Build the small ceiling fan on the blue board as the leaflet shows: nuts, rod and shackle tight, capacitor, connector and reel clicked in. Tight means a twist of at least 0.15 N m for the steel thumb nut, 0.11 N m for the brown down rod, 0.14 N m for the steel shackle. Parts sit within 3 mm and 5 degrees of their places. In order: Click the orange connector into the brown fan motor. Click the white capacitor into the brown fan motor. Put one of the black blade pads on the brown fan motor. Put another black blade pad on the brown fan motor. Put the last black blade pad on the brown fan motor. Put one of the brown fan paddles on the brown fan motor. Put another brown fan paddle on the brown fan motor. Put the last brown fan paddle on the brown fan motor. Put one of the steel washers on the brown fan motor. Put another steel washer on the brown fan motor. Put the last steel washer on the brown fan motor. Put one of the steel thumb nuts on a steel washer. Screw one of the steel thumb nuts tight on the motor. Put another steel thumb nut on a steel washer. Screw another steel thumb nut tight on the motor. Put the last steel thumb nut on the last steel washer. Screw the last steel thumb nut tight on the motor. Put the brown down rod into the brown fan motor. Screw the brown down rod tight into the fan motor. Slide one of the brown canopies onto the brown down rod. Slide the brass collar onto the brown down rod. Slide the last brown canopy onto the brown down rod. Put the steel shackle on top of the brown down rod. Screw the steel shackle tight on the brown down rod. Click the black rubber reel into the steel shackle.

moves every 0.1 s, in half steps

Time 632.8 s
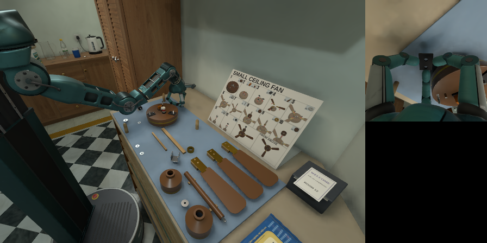C536 R493631475503600497445499417029t500475636i521512636m483510636e434598424

R490444489481470478500i493495496
R490432483473456469500i493495496
R491428481469446464500i493495495
R497434480466440462500i493495495
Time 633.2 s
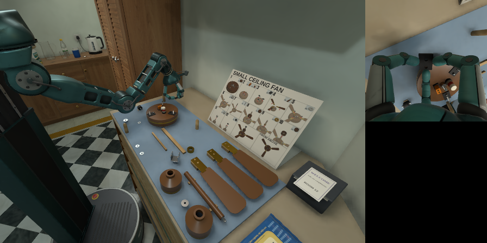C536 R492619472525596485470493405029t500475636i521512636m483510636e431599427

R503442481464436461500i493495495
R508454489464434461500i493494495
R512460498464432461500i493494496
R513464506466432462500i493494496
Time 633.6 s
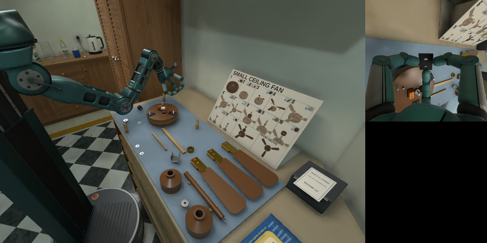C536 R495606470563576485517467407029t500475636i521512636m483510636e427601428

R512464514466432462500i493494496
R509466523466432460500i493494495
R504468530466432460500i493494495
R497470537466432460500i493494495
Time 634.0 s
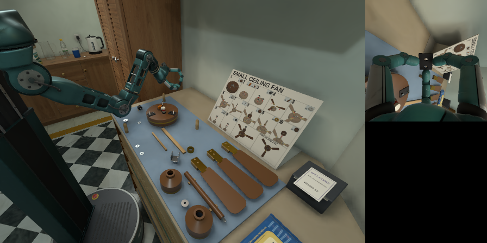C536 R497598476585553507544438435029t500475636i521512637m483510636e425604427

R494470543466432462500i493494495
R489472548466432462500i493494495
R481474551468434462500i493494495
R473480552468434462500i493494496
